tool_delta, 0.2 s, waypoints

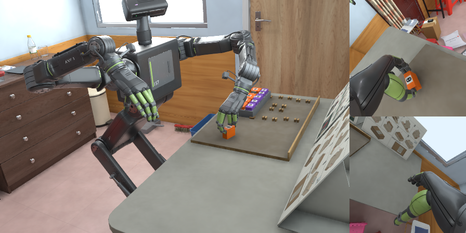R -145 407 963, 0 100 0, 80 0 -60, 96, tips 15 -12 123, 21 106 124, 4 106 125, -13 107 122, -28 104 102. L 150 603 1198, 0 100 0, 76 0 65, 46, tips 15 -17 124, 24 -78 125, 6 -78 125, -10 -40 64, -21 -39 58. Camera 658, -4 41 91, 100 10 0

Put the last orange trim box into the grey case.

R500500500 L500501481500500501484t500492499i500504499m500505500r500500497l501500497
